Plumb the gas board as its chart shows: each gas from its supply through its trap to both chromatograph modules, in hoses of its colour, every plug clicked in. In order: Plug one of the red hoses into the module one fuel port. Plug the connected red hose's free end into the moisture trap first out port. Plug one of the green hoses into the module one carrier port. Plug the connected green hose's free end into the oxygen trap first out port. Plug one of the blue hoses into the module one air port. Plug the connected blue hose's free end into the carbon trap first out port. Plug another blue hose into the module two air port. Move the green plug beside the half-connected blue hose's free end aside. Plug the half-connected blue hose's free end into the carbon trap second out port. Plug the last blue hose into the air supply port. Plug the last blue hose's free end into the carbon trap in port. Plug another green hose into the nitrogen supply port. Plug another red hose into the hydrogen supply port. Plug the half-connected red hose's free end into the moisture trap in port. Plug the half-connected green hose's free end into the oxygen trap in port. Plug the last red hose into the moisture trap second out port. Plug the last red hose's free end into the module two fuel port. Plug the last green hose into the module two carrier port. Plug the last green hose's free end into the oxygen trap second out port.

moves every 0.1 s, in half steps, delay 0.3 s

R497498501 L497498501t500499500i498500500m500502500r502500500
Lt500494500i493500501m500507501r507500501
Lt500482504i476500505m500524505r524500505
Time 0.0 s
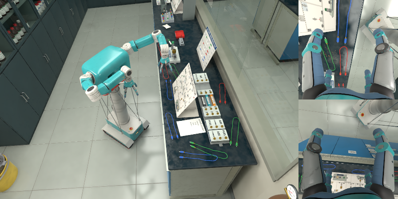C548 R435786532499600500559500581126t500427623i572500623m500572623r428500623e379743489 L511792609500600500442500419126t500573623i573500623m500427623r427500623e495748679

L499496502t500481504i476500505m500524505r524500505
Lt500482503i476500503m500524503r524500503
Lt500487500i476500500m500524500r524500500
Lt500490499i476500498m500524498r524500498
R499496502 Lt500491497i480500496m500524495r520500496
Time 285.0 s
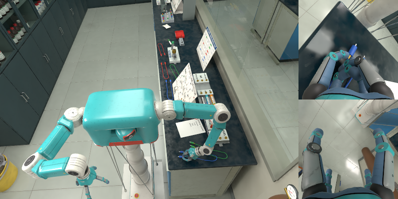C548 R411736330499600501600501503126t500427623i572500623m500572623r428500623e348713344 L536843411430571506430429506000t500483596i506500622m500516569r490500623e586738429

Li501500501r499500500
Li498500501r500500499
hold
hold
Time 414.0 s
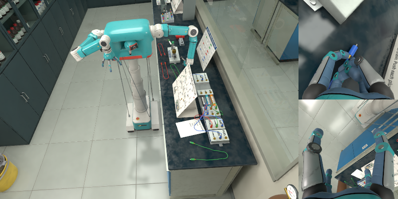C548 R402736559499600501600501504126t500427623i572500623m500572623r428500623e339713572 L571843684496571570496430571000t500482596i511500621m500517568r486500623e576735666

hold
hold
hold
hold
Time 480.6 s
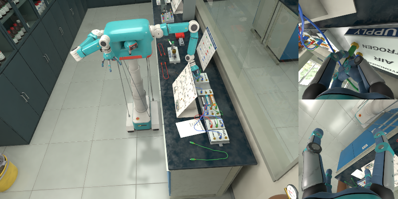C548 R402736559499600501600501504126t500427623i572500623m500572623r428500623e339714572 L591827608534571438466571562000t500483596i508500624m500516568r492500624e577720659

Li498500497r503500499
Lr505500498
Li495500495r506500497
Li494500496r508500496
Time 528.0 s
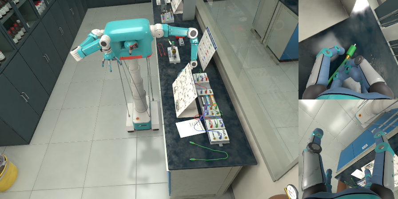C548 R402736559499600501600501504126t500427623i572500623m500572623r428500623e338713572 L547843627432571480432429481000t500483596i520500623m500517568r480500623e576739665

hold
L500498500
hold
L500496500500502500500i501500500
hold
Lr500500499
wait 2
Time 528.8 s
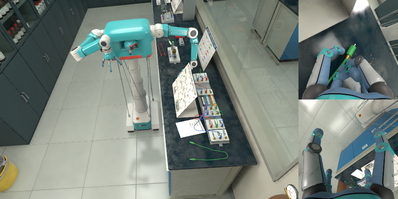C548 R402736559499600501600501504126t500427623i572500623m500572623r428500623e338713572 L547843627432571481432429481000t500482596i520500624m500517568r480500624e576739665

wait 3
L501500503
hold
hold
Li501500499r509500500
Li490500500r510500500
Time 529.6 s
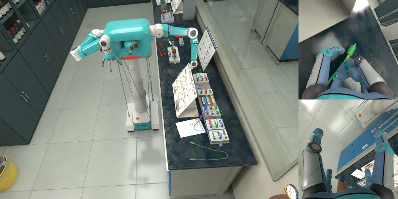C548 R402736559499600501600501504126t500427623i572500623m500572623r428500623e338713572 L547843627432571481432429481000t500482596i521500623m500517568r480500623e576739665

Li490500501r510500500
Lr510500499
Lr507500500
Lr504500500
Lr501500500
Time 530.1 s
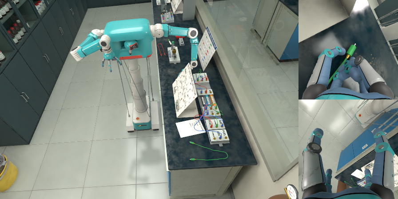C548 R402736559499600501600501504126t500427623i572500623m500572623r428500623e338713572 L547843627432571480432429481000t500483596i513500624m500517568r490500623e576739665

hold
Lr500500499
L499500502
Lr500500499
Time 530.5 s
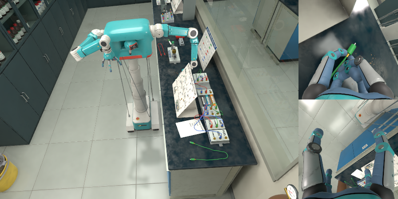C548 R402736559499600501600501504126t500427623i572500623m500572623r428500623e338713572 L547843627432571480432429481000t500482596i512500625m500517568r493500623e576739665

hold
Li497500497r494500500
Li499500496
Li503500498
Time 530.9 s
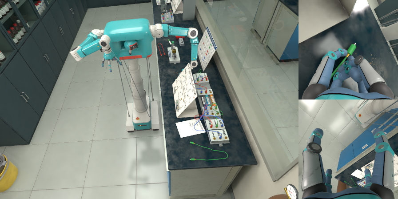C548 R402736559499600501600501504126t500427623i572500623m500572623r428500623e338713572 L547843627432571480432429481000t500483596i512500625m500517568r493500623e576739665

Li503500499
Li503500501
Li501500501
hold
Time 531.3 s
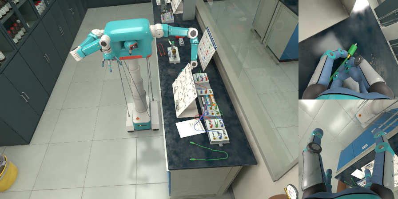C548 R402736559499600501600501504126t500427623i572500623m500572623r428500623e338713572 L547843627432571481432429481000t500483596i512500621m500517568r488500623e576739665

Li500500501
hold
hold
L500498500
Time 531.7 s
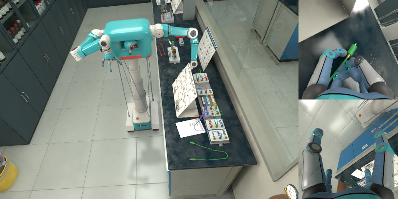C548 R402736559499600501600501504126t500427623i572500623m500572623r428500623e338713572 L547843627432571481432429481000t500482596i513500623m500517568r487500623e576739665

L499498497
hold
hold
hold
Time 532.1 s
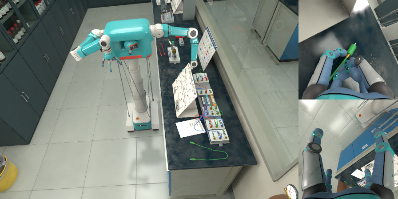C548 R402736559499600501600501504126t500427623i572500623m500572623r428500623e338713572 L547843626432571481432429481000t500483596i513500623m500517568r487500623e576739665

Li491500499r506500500
Li490500499
Li490500499
Li490500498r507500499
Li490500497r509500498
Lr512500497
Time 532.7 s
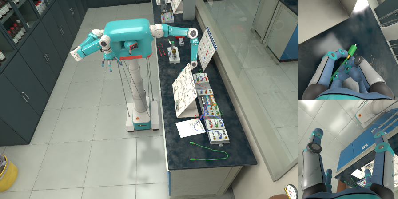C548 R402736559499600501600501504126t500427623i572500623m500572623r428500623e338713572 L547843626432571481432429481000t500482596i508500623m500517568r490500624e576739665

Li491500495r514500495
Li493500494r515500492
Li497500496
Li499500497r509500494
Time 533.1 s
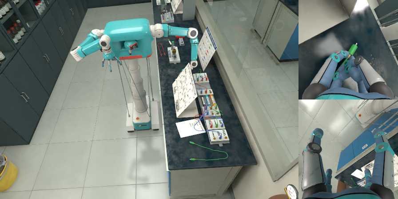C548 R402736559499600501600501504126t500427623i572500623m500572623r428500623e338713572 L547843626432571481432429481000t500483596i507500625m500517568r492500625e576739665

L500500500
hold
Li495500498r498500499
L500496500i491500498r497500499
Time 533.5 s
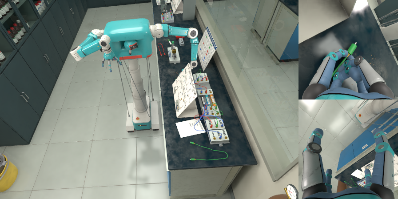C548 R402736559499600501600501504126t500427623i572500623m500572623r428500623e338713572 L547843626432571481432429481000t500482596i511500624m500517568r495500624e576739665

L500488500i488500497r496500499
L499476502i488500496
L499466502i488500495r503500498
L499468502i491500495r509500497
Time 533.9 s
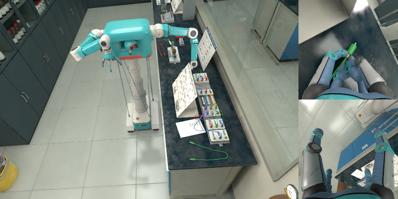C548 R402736559499600501600501504126t500427623i572500623m500572623r428500623e338713572 L547843626432571481432429481000t500482596i508500624m500517568r491500623e576738665

hold
hold
hold
L500510500
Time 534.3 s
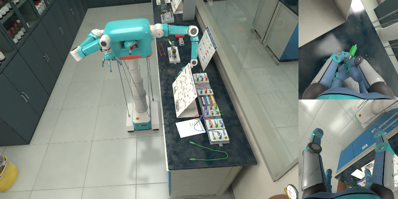C548 R402736559499600501600501504126t500427623i572500623m500572623r428500623e338713572 L547837626432571481432430481000t500483596i503500623m500517568r487500624e577733665

L499520502
L499524502502500501500
L499520502
L499512502500500500500
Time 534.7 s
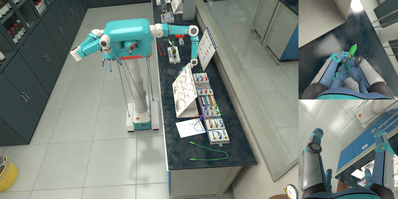C548 R402736559499600501600501504126t500427623i572500623m500572623r428500623e338713572 L546839626432571481432429481000t500482596i504500623m500517568r488500624e576735665

L500502500
hold
hold
hold
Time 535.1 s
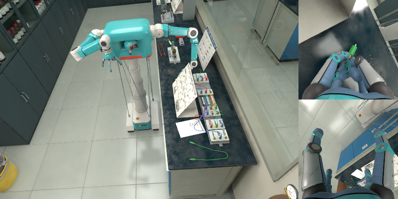C548 R402736559499600501600501504126t500427623i572500623m500572623r428500623e338713572 L546843626432571481432429481000t500483596i504500623m500517568r488500624e576739665

hold
Li510500501r489500500
Lr490500499
Li510500500r490500499
L499498502i510500500r494500500
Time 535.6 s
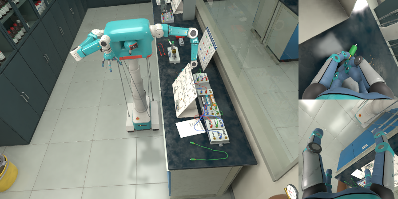C548 R402736559499600501600501504126t500427623i572500623m500572623r428500623e338713572 L547843626432571481432429481000t500482596i504500623m500517568r488500624e576739665

Li509500500r499500500
Li506500500r501500500
hold
hold
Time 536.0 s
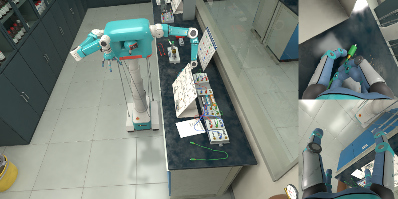C548 R402736559499600501600501504126t500427623i572500623m500572623r428500623e338713572 L547843626432571481432429481000t500482596i517500623m500517568r478500624e576739665

hold
L504480502
L507466503
L508470506
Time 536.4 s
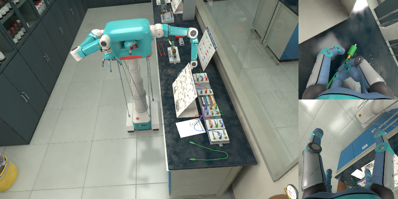C548 R402736559499600501600501504126t500427623i572500623m500572623r428500623e338713572 L547842626432571481432429481000t500482596i520500623m500517568r480500623e576739665

L510480506
L511488505
L511494505
hold
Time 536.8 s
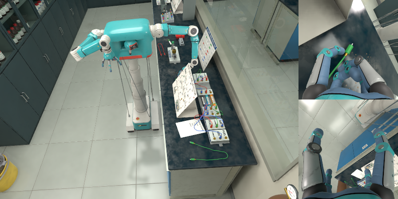C548 R402736559499600501600501504126t500427623i572500623m500572623r428500623e338713572 L548837627432571481432429481000t500482596i520500623m500517568r480500623e577733665

hold
L499498502
hold
L497498501
L489500500500498500500
L483504499
L483512499500498500500
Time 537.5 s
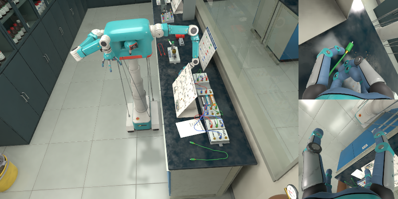C548 R402736559499600501600501504126t500427623i572500623m500572623r428500623e338713572 L550836628432571481432429481000t500482596i520500623m500517568r480500623e577733666

L487516501500498500500
L491518501500498500500
L494520500
L497518501
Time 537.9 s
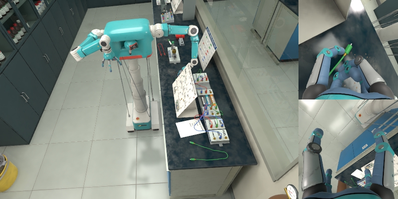C548 R402736559499600501600501504126t500427623i572500623m500572623r428500623e338713572 L546839627432571480432429480000t500482596i520500623m500517568r480500623e576735666

L499514502
L500506500
hold
Li502500500
